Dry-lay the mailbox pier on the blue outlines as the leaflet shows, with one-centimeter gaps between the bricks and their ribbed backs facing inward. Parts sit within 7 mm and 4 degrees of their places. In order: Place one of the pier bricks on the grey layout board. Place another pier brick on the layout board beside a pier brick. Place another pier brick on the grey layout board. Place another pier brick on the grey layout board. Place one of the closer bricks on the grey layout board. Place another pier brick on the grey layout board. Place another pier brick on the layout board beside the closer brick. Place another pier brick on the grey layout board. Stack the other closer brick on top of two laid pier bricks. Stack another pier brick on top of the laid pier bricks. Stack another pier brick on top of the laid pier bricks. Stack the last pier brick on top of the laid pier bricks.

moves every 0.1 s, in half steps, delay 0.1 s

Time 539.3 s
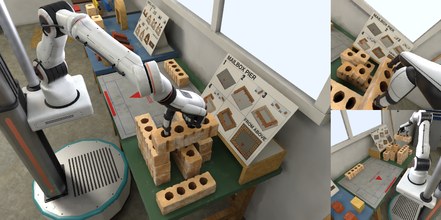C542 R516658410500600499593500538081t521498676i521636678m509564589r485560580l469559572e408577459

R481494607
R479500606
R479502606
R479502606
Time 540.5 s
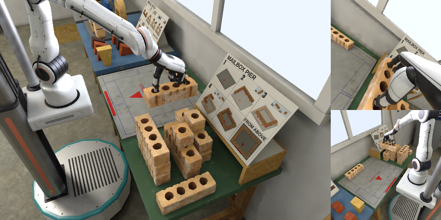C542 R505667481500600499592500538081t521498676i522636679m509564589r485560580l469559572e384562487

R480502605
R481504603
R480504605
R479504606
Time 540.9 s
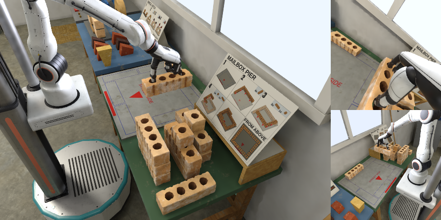C542 R501671505500600499592500538081t521498676i522636679m509564589r485560580l469559572e379562491

R481502607
R482502606
R481502603
R480504602
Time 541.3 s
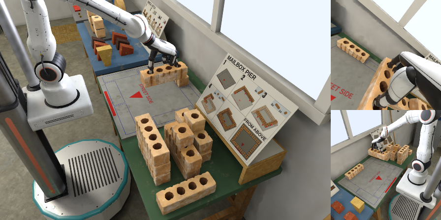C542 R497674528500600499592500538081t521498676i522636679m509564589r485560580l469559572e379562493

R482502599
R483502594
R484500590
R485500591
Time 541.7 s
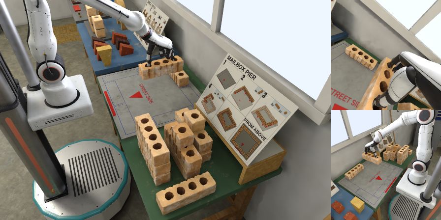C542 R493677550500600499592500538081t521498676i522636679m509564589r485560580l469559572e382562497

R483502594
R483502597
R481504603500498500500
R483504604
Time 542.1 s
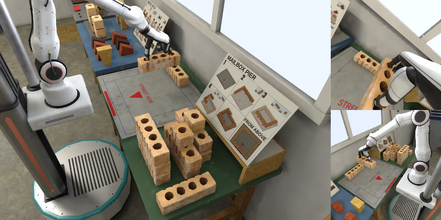C542 R490680572500600499592501539081t521498676i522636679m509564589r485560580l469559572e388564504

R480504605
R481504603
R481504603
R482508601
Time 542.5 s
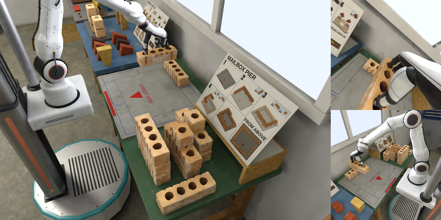C542 R486684595499600498592501539081t521498676i522636678m509564589r485560580l469559572e394568516

R483508594
R484510585
R487510575
R490512564
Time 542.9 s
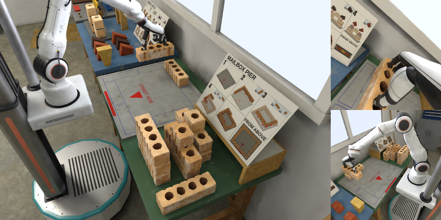C542 R483689615499600499592501539081t521498676i522636679m509564589r485560580l469559572e398574528

R491514556
R491516543
R493516530
R497512518
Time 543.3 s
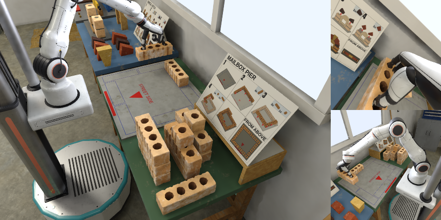C542 R481696626499600499592501539081t521498676i522636679m509564589r485560580l469559572e401580536

R500506507
R500500500
hold
hold
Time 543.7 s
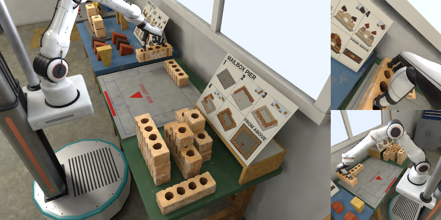C542 R481699627500600499592501539081t521498676i522636679m509564589r485560580l469559572e401581537

R498488496
hold
hold
hold
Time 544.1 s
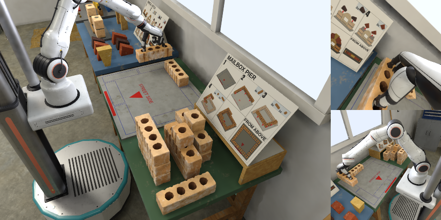C542 R481699627500600499592500539081t521498676i522636679m509564589r485560580l469559572e401581537

hold
hold
R499486494
hold
R501486496
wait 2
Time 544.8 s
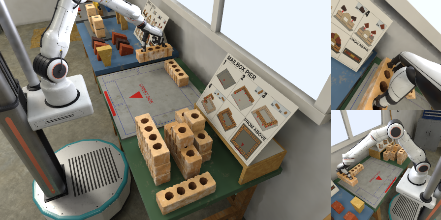C542 R482699627500600499592500539081t521498676i522636679m509564589r485560580l469559572e401581537

R499500502501502498500
R498514506
R498530503
R500538500501500498500
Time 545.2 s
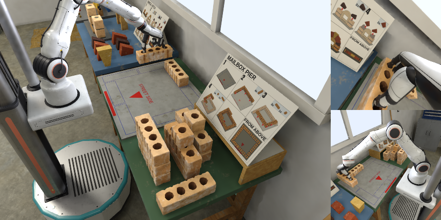C542 R482704628500600500592500538081t521498676i522636679m509564589r485560580l469559572e403583539

R500544497
R498546496
R497540498
R497530498
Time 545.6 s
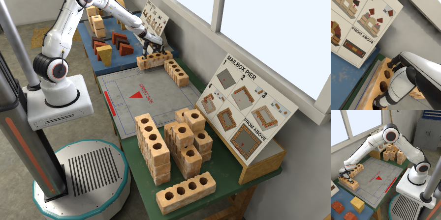C542 R482716628500600500592500538081t521498676i522636679m509564589r485560580l469559572e406588544

R498518499
R500506497
R500498497
R499498494
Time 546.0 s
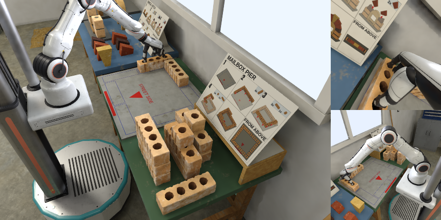C542 R482720628501600500592499538081t521498676i522636679m509564589r485560580l469559572e407590545

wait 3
R498504496t500515502i500486502
Rt500501500i500500501
R499502494t500499500i500501500
Rt500499500i500501500
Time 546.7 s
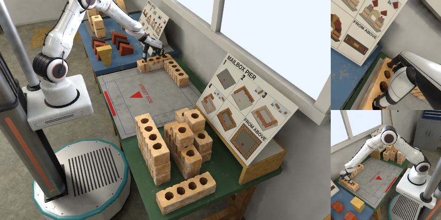C542 R482721628501600500592499538084t521496676i522638679m509564589r485560580l469559572e407591545

Rt500499500i500501500
Rt500499500i500502500
Rt500499500
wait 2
R497498498
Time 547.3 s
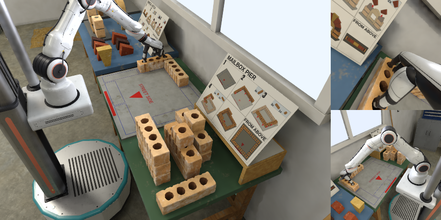C542 R482721628501600500592499538087t521494676i522641678m509564589r485560580l469559572e407591545

Rr501500500l499500500
R498498499
hold
hold
R498478499r499500500l501500500
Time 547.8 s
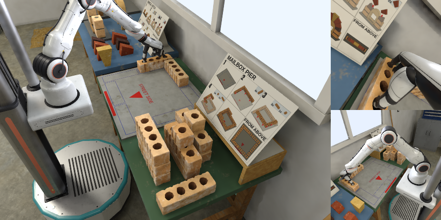C542 R482721628501600500592499538088t521493676i522641678m509564589r487560580l468559572e407591545

R499458494i500499501
R500446470500506500500m500500501r499500501l501500501
R500448443500512500500t500499500i500499500m500499507r500500505l501498505
R500456418500518500500m500497510r500499505l501499505
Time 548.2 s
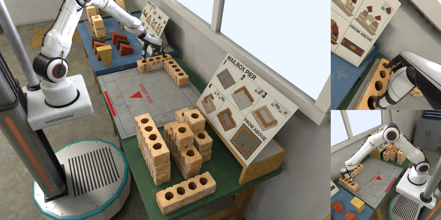C542 R481712622501600501594499534087t521493676i522639679m509563592r486560582l469558574e404584540

R501464397500522500500m500498511r500498509l501499505
R500470388499524502500i500501499m500500508r500498507l500500504
R500474388499526502500m500501505r500499506l501497505
R499476390497524500500l501498504
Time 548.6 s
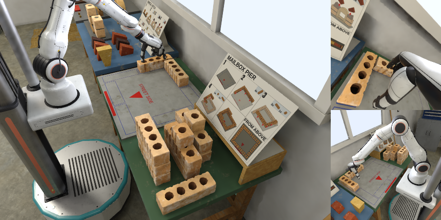C542 R482705600501600502599498517087t521492676i522640678m509562604r486557592l469557581e399574527

R501478387496524502500m500500502r500500502l501499503
R500478388497526500500
R500478388497526500500
R500478388497524500500
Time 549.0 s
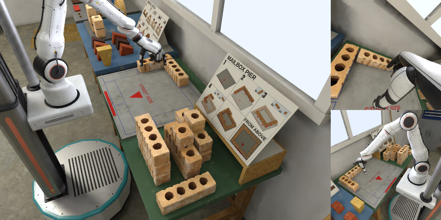C542 R482700576502600501600498498087t521492676i522640678m509562606r486557594l470555584e393568516

R501478387496524502500
R500478388496526502500
R502478390497526500500
R501478391497524500500
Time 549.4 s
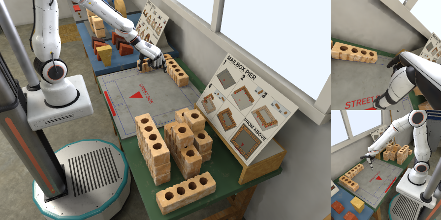C542 R482695552501600501598499480087t521492676i522640678m509562606r486557594l470555584e386564505

R501478391497524500500
R500478388497526500500
R500478388497526500500
R501478391497524500500
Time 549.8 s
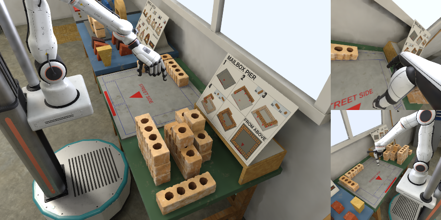C542 R482691528501600501593500462087t521492676i522640678m509562606r486557594l470555584e378562497

R502478390497524500500
R503476391497524500500
R502478390497526500500
R500478388497526500500
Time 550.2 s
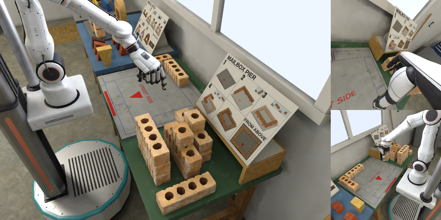C542 R482686505500600501584500446087t521492676i522640678m509562606r486557594l470555584e372561492

R500476388497526500500
R502476392497524500500
R503478391496524499500
R501478391496526499500
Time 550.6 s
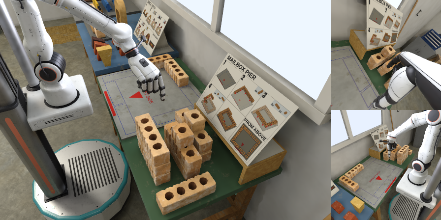C542 R482681481500600501573501432087t521492676i522640678m509562606r486557594l470555584e368561491

R500478388497526500500
R502478390497526500500
R503478391496526499500
R502482390496526499500
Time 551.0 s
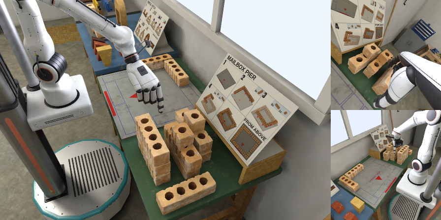C542 R483677456500600501559501419087t521492676i522640678m509562606r486557594l470555584e370561491

R499486393494524501500
R500492398496522502500
R503498408497520500500
R503508422496518499500
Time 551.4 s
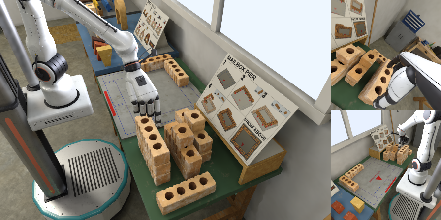C542 R482675435500600502545502411087t521492676i522640678m509562606r486557594l470555584e377561489

R501516441496514499500
R500520463496510499500
R500520480
R500514493
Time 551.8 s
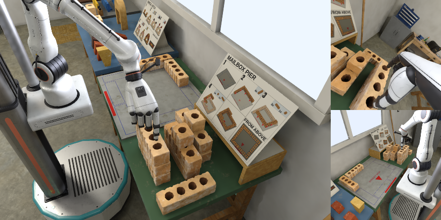C542 R483679425500600500538500407087t521492676i522640678m509562606r486557594l470555584e382562486

R500508497
hold
hold
hold
hold
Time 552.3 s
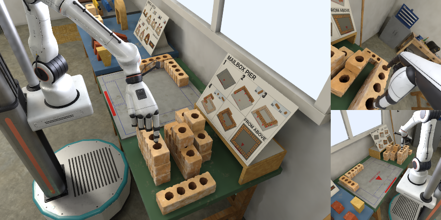C542 R483680425500600499538499407087t521492676i522640678m509562606r486557594l470555584e383562486

hold
hold
hold
R500500503
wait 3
R504516501t500503501i500497501
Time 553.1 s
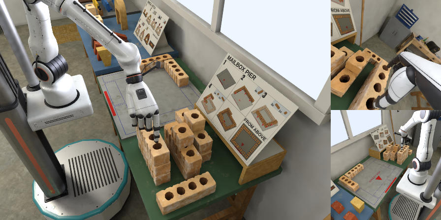C542 R483680425500600499538499407087t521492676i522640678m509562606r486557594l470555584e383562486

R509534502t500508502i500492502m500500499r500500499
R506536502t500504500i500497500m499500500r500499500
R502526501t500503500i500498500m500500499r500499500
R499518502501500498500t500503500i500497500m500500497r500500498l501500498
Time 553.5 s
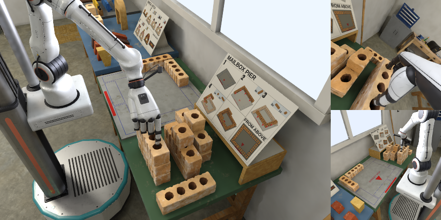C542 R484687425500600499538499407081t521497677i522637678m508562605r486557594l470555584e388563484

R497518500m501500496r500501496l501501497
R497516500t500508501i500492501m500500495r500500496l501501496
R497514500t500509501i500491501m500500495r500500496l500501497
Rt500511501i500490501m500500496r500500496l500500497
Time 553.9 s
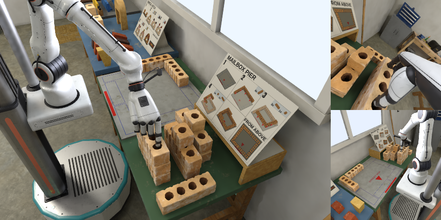C542 R485690425501600500538500407081t521496677i521636678m509562599r486557589l470557580e389564483

Rt500512502i500489502m500500496r500501496l500501497
Rm500500496r500501496l501501497
Rt501510502i501491502m500500496r500501496l501501497
Rt501513501i501487502m500501496l500501497
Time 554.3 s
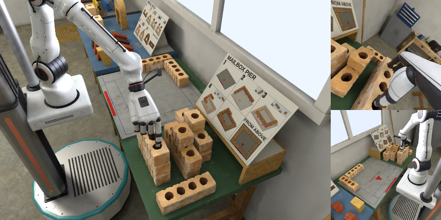C542 R485690425501600500538500407081t521497677i521636678m509562594r486558584l470558576e389564483

Rt501516501i501484502m500501499r499502498l500501499
Rt501517502i501483502r499502500
Rt500518502i500482502l500499501
Rt501519502i501481502m500500501
Rt501520502i501480502
Rt501521502i501479502l501500500
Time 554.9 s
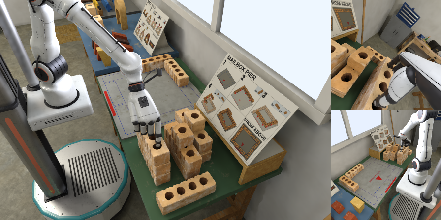C542 R484690425501600500538500407081t521497677i521636678m509563592r486560582l469559574e389564483

Rt501523502i501478502m500500499r500500499
hold
Rt501525502i501476502r500501499l500501499
hold
Rt501527501i501474502m500501499r500501498l500501499
hold
Rt501529501i501472502m500500498l501500499
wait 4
R497500500m500501499r500501499l500500499
R497496500
R499488502
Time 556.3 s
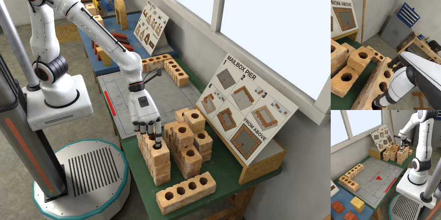C542 R484690425501600500538500407081t521498677i522636678m509564589r486561580l469559572e389564484

R499480502
R499468502
R502454501
R503442502
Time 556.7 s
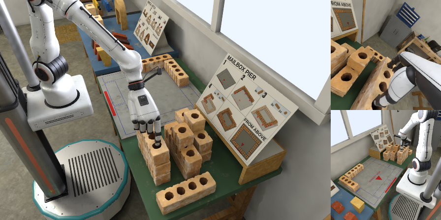C542 R484686426500600500538500407081t522498677i522636678m509564589r486561580l469559572e387563484

R502436507
R507418518
R513414529
R520424544
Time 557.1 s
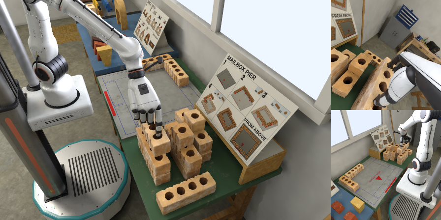C542 R486672429501600500538499407081t522498677i522636678m509564589r486561580l469559572e380562487

R526434559
R531440575
R534448592
R534460599
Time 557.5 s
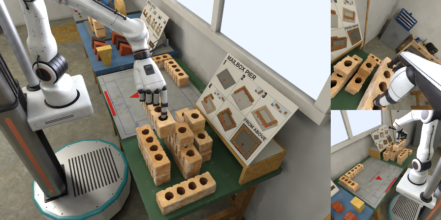C542 R493661445501600499537499407081t522498677i522636678m509564589r486561580l469559572e379562490

R533472604
R533480604
R532484605
R532484605502498501500
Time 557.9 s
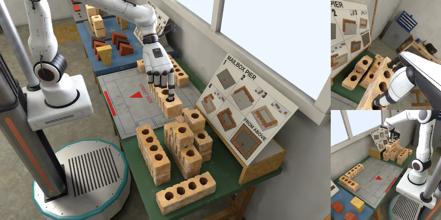C542 R500659468501600499537499407081t522498677i522636678m509564589r486561580l469559572e384562492

R532484605
R535486605
R537486602
R538486600
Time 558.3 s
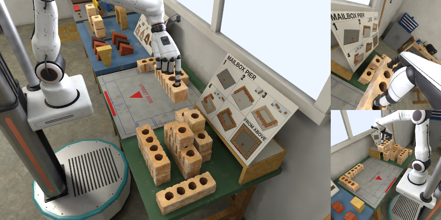C542 R508658490500600499538499407081t522498677i522636678m509564589r486561580l469559572e394565497

R542484601
R546488596
R551492592
R555500590
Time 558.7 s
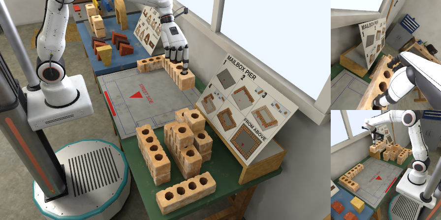C542 R518658512500600499538499407081t522498677i522636678m509564589r486561580l469559572e407571506

R560510587
R562526578
R563540566
R556554552
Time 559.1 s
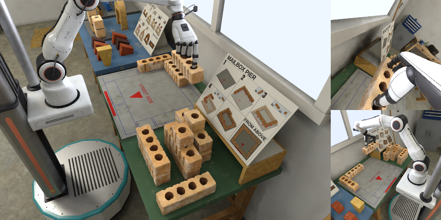C542 R532665530499600499538500407081t522498677i522636678m509564589r486561580l469559572e422584516

R548564540
R535568526
R525564516
R516558509
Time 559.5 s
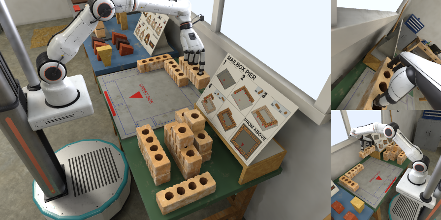C542 R540682538499600500538500407081t522498677i522636678m509564589r486561580l469559572e432596522

R509552504
R504544501
R503534500
R501522498
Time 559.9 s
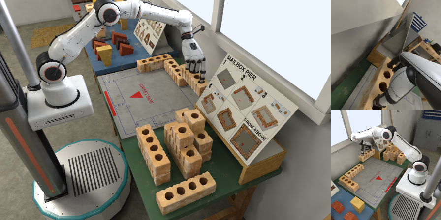C542 R542695539499600500538500408081t522498677i522636678m509564589r486561580l469559572e436601524

R500512497
R500500497
R498494499
hold
